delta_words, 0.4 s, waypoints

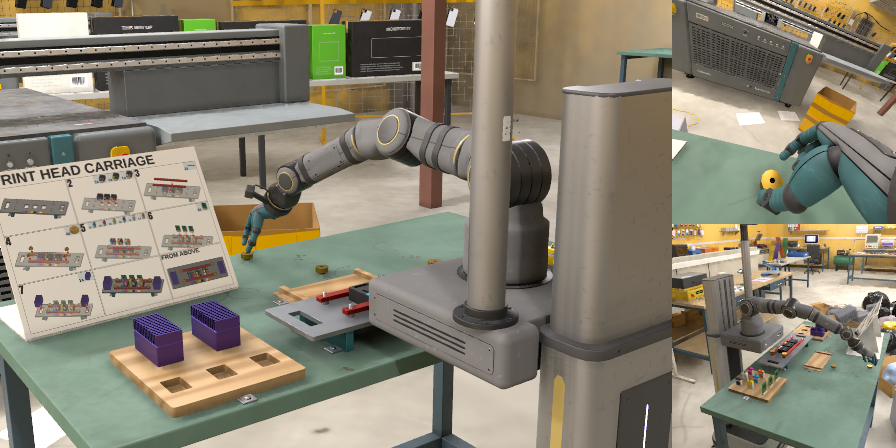R -199 534 1810, -40 91 -11, -26 0 97, 27, tips 13 12 105, 13 66 105, 5 37 63. Base. Camera 1390, 0 26 97, 100 1 0

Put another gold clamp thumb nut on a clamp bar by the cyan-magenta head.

R down 5 away 2 tipaway 0 close 1t500501500i500500500m500500500 B500500500
